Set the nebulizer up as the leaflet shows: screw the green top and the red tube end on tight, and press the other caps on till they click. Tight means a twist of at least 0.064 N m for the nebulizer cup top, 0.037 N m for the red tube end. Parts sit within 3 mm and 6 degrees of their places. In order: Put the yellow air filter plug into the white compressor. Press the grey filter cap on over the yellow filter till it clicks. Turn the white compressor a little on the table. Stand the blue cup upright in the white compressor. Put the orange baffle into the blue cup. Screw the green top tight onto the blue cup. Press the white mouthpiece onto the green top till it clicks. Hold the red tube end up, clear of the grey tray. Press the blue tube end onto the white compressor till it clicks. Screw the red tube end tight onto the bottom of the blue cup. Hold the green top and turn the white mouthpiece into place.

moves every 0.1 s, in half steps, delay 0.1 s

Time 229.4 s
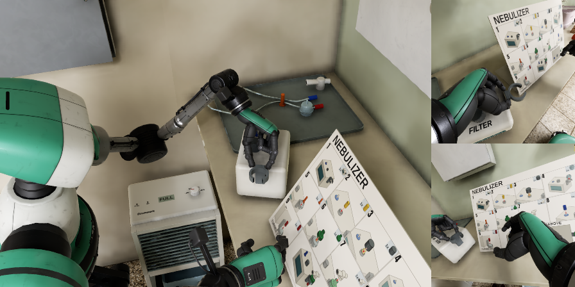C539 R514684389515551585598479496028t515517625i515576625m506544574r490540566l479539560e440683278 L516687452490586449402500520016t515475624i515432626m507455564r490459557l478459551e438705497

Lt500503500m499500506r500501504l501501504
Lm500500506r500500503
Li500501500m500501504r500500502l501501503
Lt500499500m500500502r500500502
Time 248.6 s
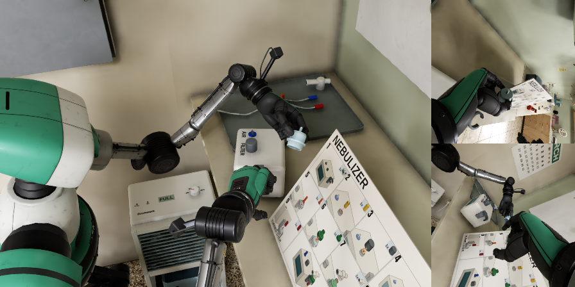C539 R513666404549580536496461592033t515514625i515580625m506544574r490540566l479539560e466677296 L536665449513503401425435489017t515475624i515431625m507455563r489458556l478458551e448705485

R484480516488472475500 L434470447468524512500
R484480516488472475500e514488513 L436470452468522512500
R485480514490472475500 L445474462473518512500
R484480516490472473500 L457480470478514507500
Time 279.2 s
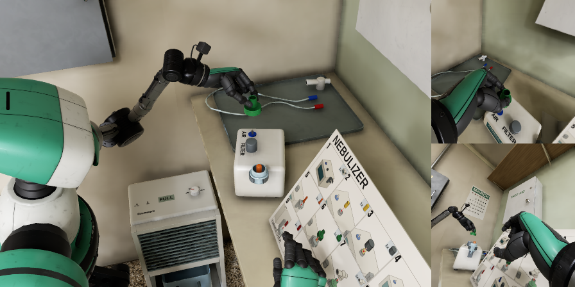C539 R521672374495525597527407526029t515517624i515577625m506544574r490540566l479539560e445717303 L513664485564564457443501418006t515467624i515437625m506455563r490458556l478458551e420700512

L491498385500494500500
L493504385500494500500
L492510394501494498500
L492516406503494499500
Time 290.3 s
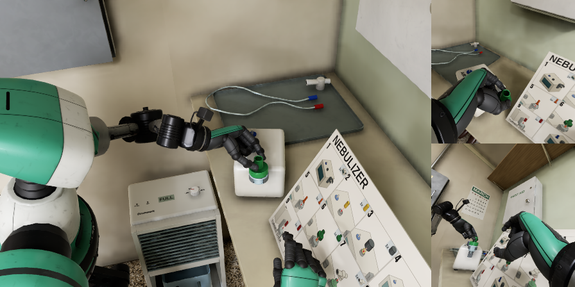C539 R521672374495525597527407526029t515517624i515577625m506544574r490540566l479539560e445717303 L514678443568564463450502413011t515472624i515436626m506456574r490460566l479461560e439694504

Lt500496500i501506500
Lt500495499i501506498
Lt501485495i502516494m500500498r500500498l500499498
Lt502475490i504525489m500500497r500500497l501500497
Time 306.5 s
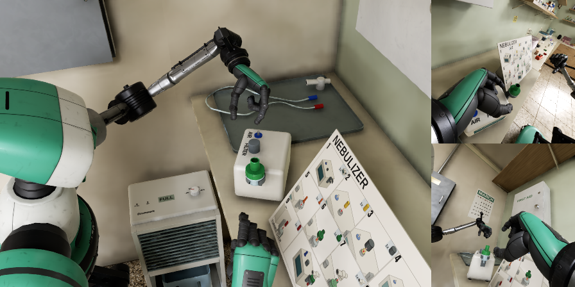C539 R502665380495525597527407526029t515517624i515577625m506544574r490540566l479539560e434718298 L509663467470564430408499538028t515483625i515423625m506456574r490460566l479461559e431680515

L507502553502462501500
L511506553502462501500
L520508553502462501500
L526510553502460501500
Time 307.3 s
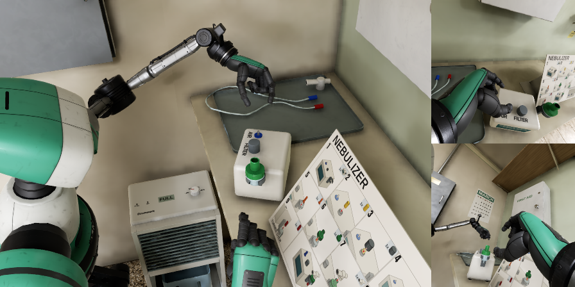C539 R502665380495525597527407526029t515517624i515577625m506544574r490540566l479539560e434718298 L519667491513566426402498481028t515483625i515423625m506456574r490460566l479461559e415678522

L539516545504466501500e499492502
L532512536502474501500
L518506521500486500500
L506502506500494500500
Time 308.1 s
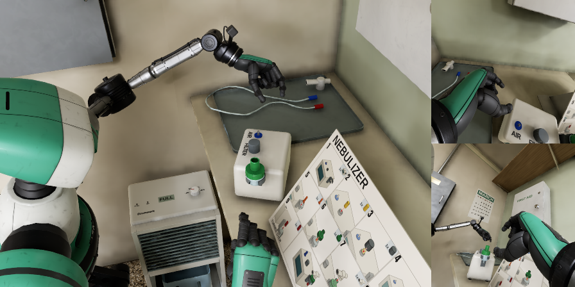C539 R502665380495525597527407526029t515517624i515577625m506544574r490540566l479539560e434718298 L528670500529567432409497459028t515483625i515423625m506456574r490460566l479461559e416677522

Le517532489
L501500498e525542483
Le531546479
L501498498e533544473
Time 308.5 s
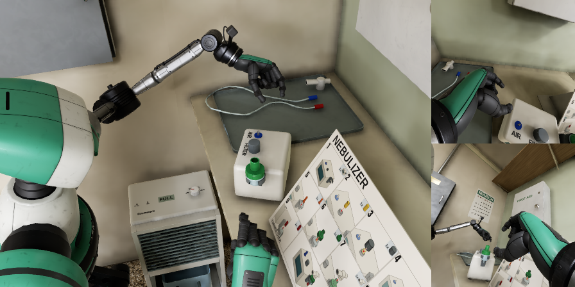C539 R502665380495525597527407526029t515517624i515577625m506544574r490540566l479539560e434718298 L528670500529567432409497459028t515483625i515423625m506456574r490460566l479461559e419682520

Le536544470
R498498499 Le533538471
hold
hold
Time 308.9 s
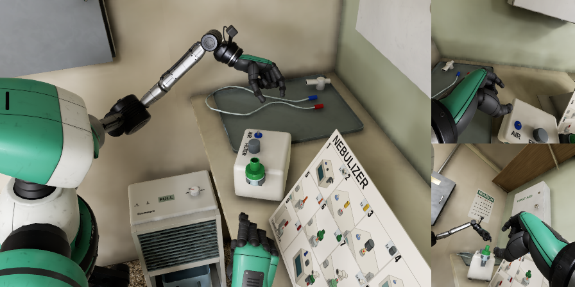C539 R502665380494525597527407526029t515517624i515577625m506544574r490540566l479539560e434718298 L528670500529567432409497459028t515483625i515423625m506456574r490460566l479461559e425691515

hold
hold
B501501498
L500500500 B507504493
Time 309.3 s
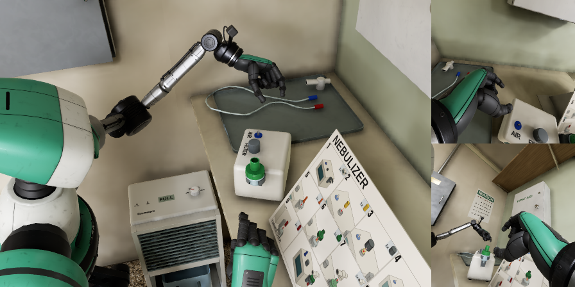C539 R501665380495525597527407526029t515517624i515577625m506544574r490540566l479539560e434718298 L528670500529567432409497459028t515483625i515423625m506456574r490460566l479461559e426691514

B516509484
B526514474
B532518468
B535519465
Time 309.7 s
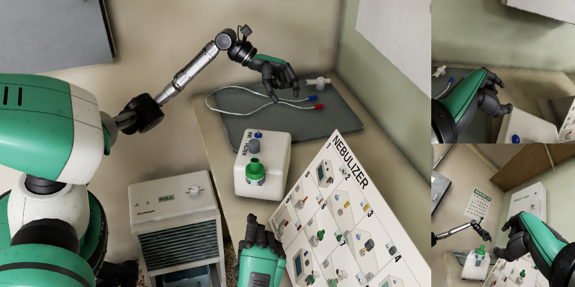C539 R507665379500525597528407524029t515517624i515577625m506544574r490540566l479539560e435718300 L540670497525567430407498464028t515483625i515423625m506456574r490460566l479461559e436691516

B533518466
B529516470
B521512478
B512507487
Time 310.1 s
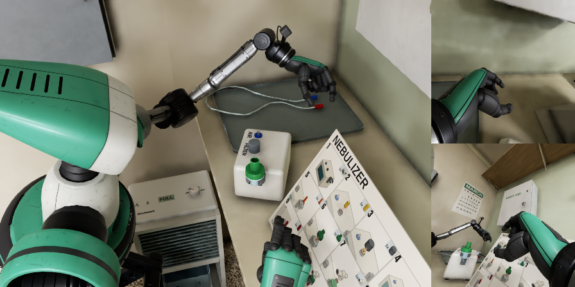C539 R517665377508525596530407522029t515517624i515577625m506544574r490540566l479539560e439718305 L560671493519567428404497472028t515483625i515423625m506456574r490460566l479461559e460691520

hold
hold
hold
hold
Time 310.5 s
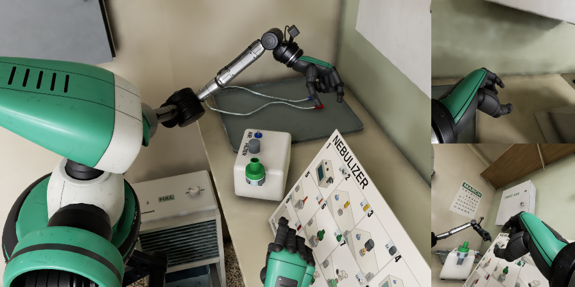C539 R518665376510525596530407521029t515517624i515577625m506544574r490540566l479539560e439718306 L564670491518567428403498474028t515483625i515423625m506456574r490460566l479461559e466691521

hold
hold
hold
hold
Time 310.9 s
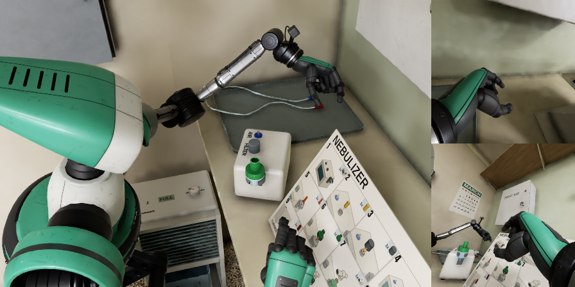C539 R519665376510525596531407521029t515517624i515577625m506544574r490540566l479539560e439718306 L564670491517567428403497474028t515483625i515423625m506456574r490460566l479461559e465691521

L508504524500490500500
L520508550500478500500
L527514576500468502500
L529514588498464502500
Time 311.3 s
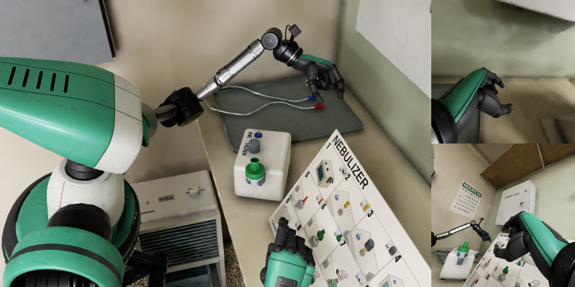C539 R519665376510525596531407521029t515517624i515577625m506544574r490540566l479539560e439718306 L566671496523567429406497467028t515483625i515423625m506456574r490460566l479461559e465691522

L528516594498462502500
L528518596500460500500
L523520599502458500500
L517522600502458500500
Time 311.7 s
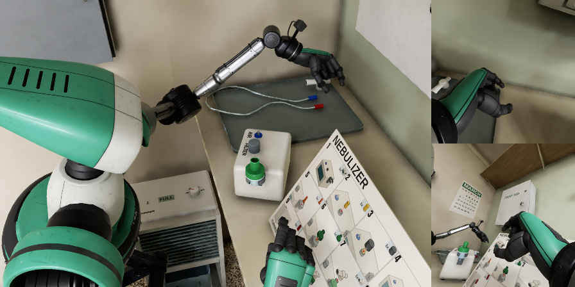C539 R519665376510525596531407521029t515517624i515577625m506544574r490540566l479539560e439718306 L574675517542567438419496441028t515483625i515423625m506456574r490460566l479461559e463690523

L512524604502458500500
L508526605502460502500
L502528606502460502500
L496528605504460501500
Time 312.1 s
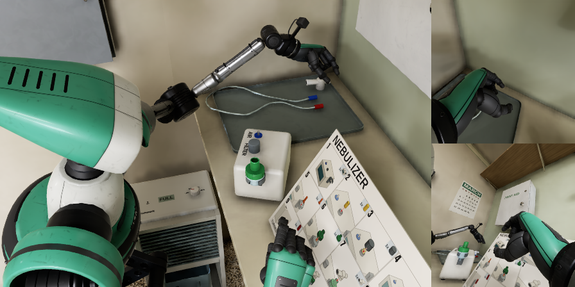C539 R519665376510525596531407521029t515517624i515577625m506544574r490540566l479539560e439718306 L577680540557567453440495420028t515483625i515423625m506456574r490460566l479461559e462689524

L490528606506458501500
L484530605506460503500
L478532604506460503500
L477536599506462501500e490494508
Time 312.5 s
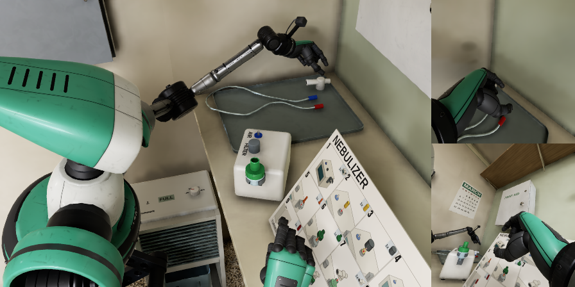C539 R519665376510525596531407521029t515517624i515577625m506544574r490540566l479539560e439718306 L575686562567569472464497407028t515483625i515423625m506456574r490460566l479461559e460688526

L486546581506468501500
L498554559504476501500
L511556530502486500500
L517548509
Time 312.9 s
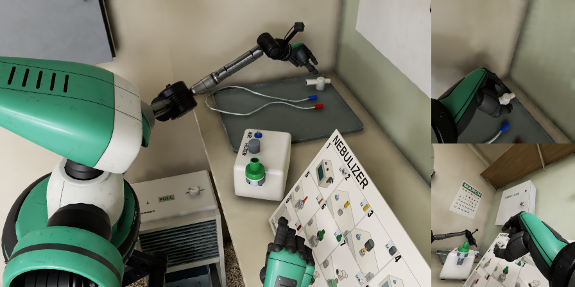C539 R519665376510525596531407521029t515517624i515577625m506544574r490540566l479539560e439718306 L573696578570570488484499401028t515483625i515423625m506456574r490460566l479461559e460688526

L513528498
hold
hold
L500498500
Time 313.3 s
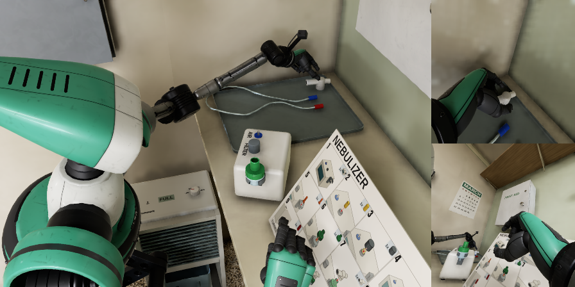C539 R519665376510525596531407521029t515517624i515577625m506544574r490540566l479539560e439718306 L575701579570570489485500401028t515483625i515423625m506456574r490460566l479461559e462690524

hold
hold
hold
L505514505501500504500
L510528512501500506500
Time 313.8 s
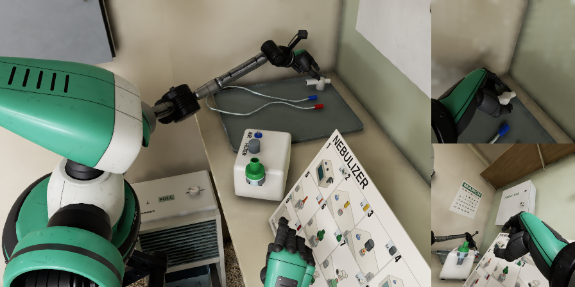C539 R519665376510525596531407521029t515517624i515577625m506544574r490540566l479539560e439718306 L575701579570570489485500401028t515483625i515423625m506456574r490460566l479461559e462690524

L514534511501500506500
L513532506
L510528504
L506526499
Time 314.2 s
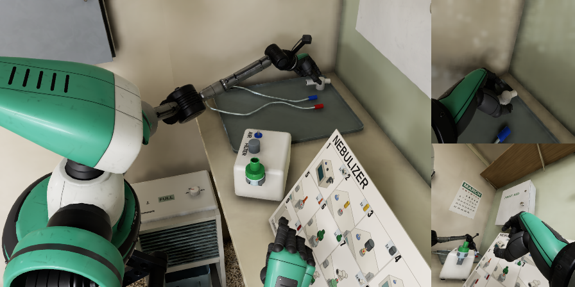C539 R519665376510525596531407521029t515517624i515577625m506544574r490540566l479539560e439718306 L578708581568573490485500401028t515483625i515423625m506456574r490460566l479461559e467689521

L504514499
hold
hold
Lt500496500i500503500
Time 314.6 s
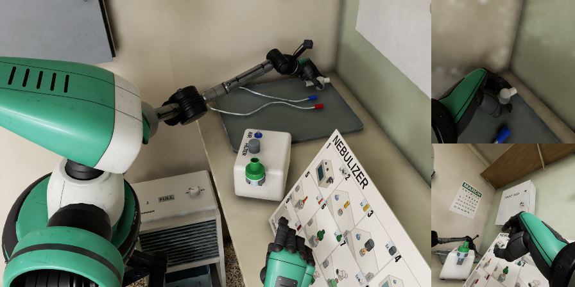C539 R519665376510525596531407521029t515517624i515577625m506544574r490540566l479539560e439718306 L579711581568573490485500401028t515483625i515423625m506456574r490460566l479461559e468689520

Lt500493500i500505500
Li500505500
Lt500495500i500505500
Lt500495500i500505500
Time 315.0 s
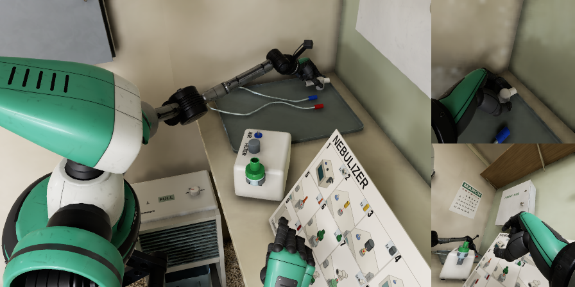C539 R519665376510525596531407521029t515517624i515577625m506544574r490540566l479539560e439718306 L579711581568573490485500401021t515478625i515427625m506456574r490460566l479461559e468689520

Lt500495500i500505500
Lt500495500i500505500
Lt500495500i500505500
Lt500495499i500505499
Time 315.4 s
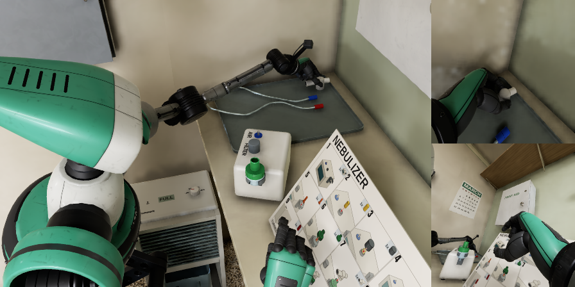C539 R519665376510525596531407521029t515517624i515577625m506544574r490540566l479539560e439718306 L579711581568573490485500401014t515473625i515432626m506456574r490460566l479461559e468689520

Lt501488496i501512496m500500498r500499498l500500498
Lt502481493i503519493m500500497r500500497
Lt502480493i503519493m500500497l501500497
Lt502479493i503519494m500500497r500500497
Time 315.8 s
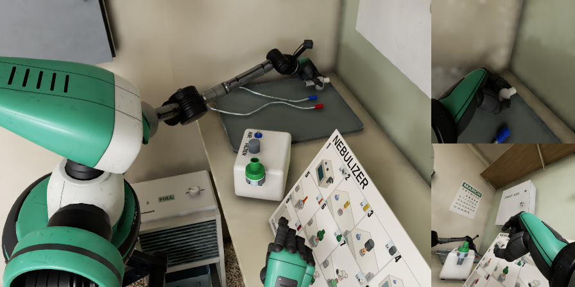C539 R519665376510525596531407521029t515517624i515577625m506544574r490540566l479539560e439718306 L579711581568573490485500401011t515472624i515434625m506456572r490460564l479461558e468689520

Lm500500497r500500497l501499498
Lm500500497l500500498
Lm500500497r500500497l500500498
hold
L500496500m500500497r500499497l500499498
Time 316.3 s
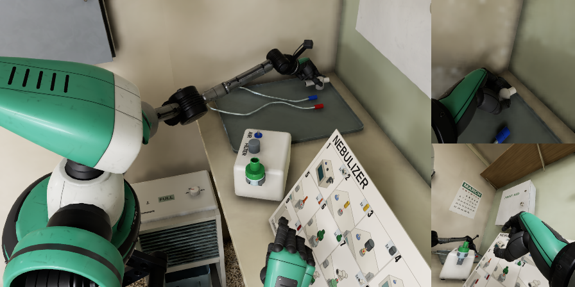C539 R519665376510525596531407521029t515517624i515577625m506544574r490540566l479539560e439718306 L579711581568573490485500401011t515471624i515434625m506456568r491460560l479460554e468689520

L500476500
L501452496m500500497r499499498l500499498
L505438481500504498500
L511438459498510498500
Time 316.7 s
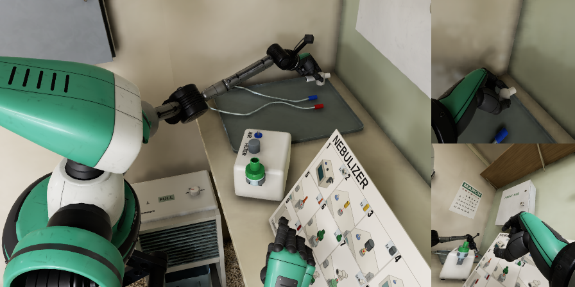C539 R519665376510525596531407521029t515517624i515577625m506544574r490540566l479539560e439718306 L579705580568573490485500401011t515471624i515434625m506456564r490459557l479459552e468688520

L517440436495516495500m500499499r500499499l500499499
L523442417493522493500
L520446406493524493500
L517448403495526495500r500498499e495502503
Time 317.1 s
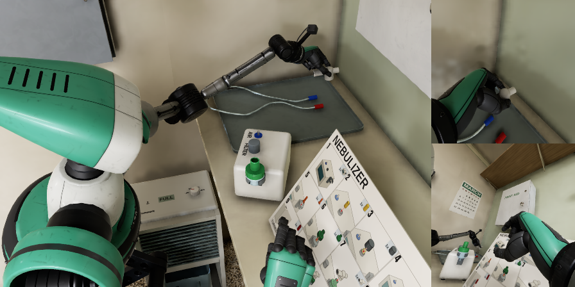C539 R519665376510525596531407521029t515517624i515577625m506544574r490540566l479539560e439718306 L583693565569570479473498404011t515471624i515434625m506455563r490458556l478458551e468688521

L511450402495526495500
L505450401495526495500
L499452400495528495500
L495454400497528495500
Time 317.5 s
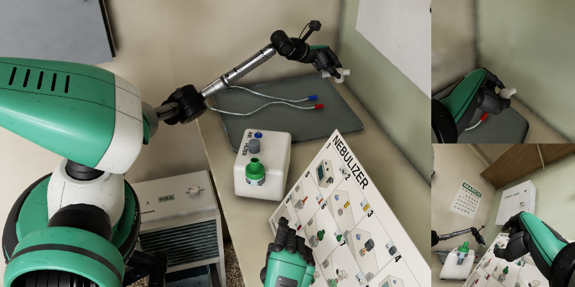C539 R519665376510525596531407521029t515517624i515577625m506544574r490540566l479539560e439718306 L584682544566566465456496410011t515471624i515434625m506455563r490457555l478458551e467689521

L489458399498528498500
L483460398498530498500
L475462398498530498500
L471464398500530500500e493502503
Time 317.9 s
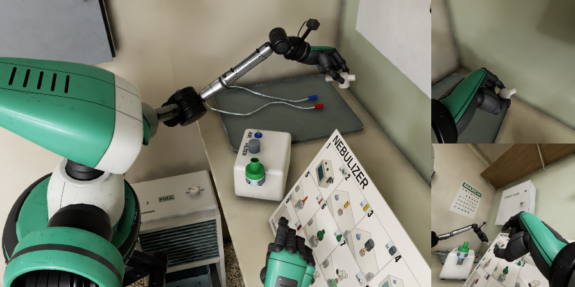C539 R519665376510525596531407521029t515517624i515577625m506544574r490540566l479539560e439718306 L581674523559565452439497421011t515471624i515434625m506455563r490457555l478458551e467690520

L465468398502530500500
L461470400502530500500
L454476403502530500500
L450478404504532501500t501481494
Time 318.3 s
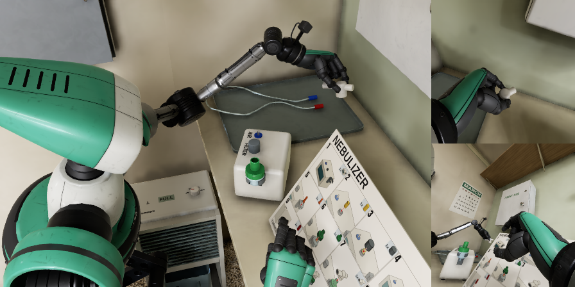C539 R519665376510525596531407521029t515517624i515577625m506544574r490540566l479539560e439718306 L573667501548566442424498435011t515471624i515434625m506455563r490457555l478458551e466691521

L443480407506532501500
L439484408506532501500
L434488411508532501500
L432492415508532503500
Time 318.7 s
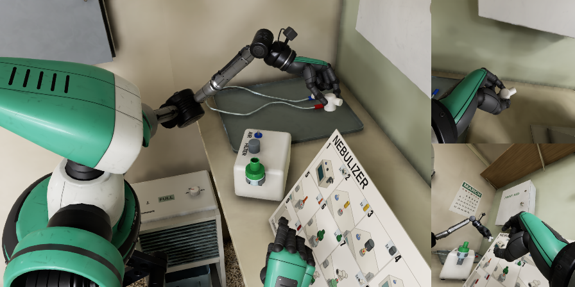C539 R519665376510525596531407521029t515517624i515577625m506544574r490540566l479539560e439718306 L563664484536568436413500451011t515471624i515434625m506455563r490457555l478458551e465692521

L427496418510532504500
L423500419512532502500
L420502425512532502500
L422504434512530502500
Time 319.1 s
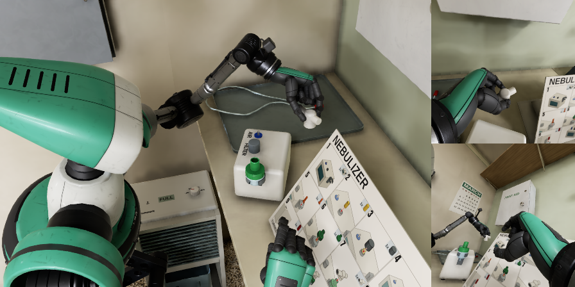C539 R519665376510525596531407521029t515517624i515577625m506544574r490540566l479539560e439718306 L545664465519574436404502474011t515471624i515434625m506455563r490457555l478458551e465693521

L438504449510524502500
L456502462506518503500
L477500480
L491500492
